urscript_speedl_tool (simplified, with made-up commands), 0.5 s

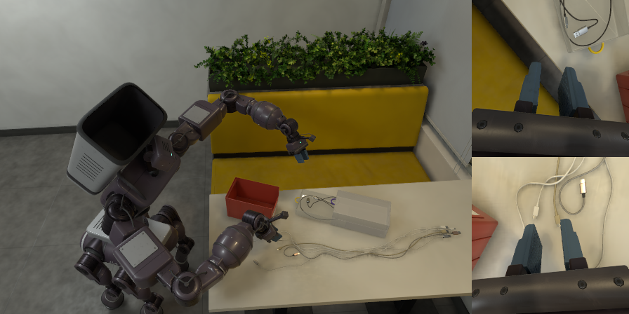R 127 1222 906, 54 82 22, 38 0 -93, 26. L 292 1156 1303, 40 82 -42, -72 0 -69, 25. Camera 1329, -2 66 75, 100 3 0

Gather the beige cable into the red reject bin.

right: speedl(in_tool([-0.009, 0.008, 0.058, -0.01, 0.00, 0.01]), a=5)
right: rq_move(192)
left: speedl(in_tool([0.000, 0.001, 0.000, 0.00, 0.00, 0.00]), a=5)
left: rq_move(188)
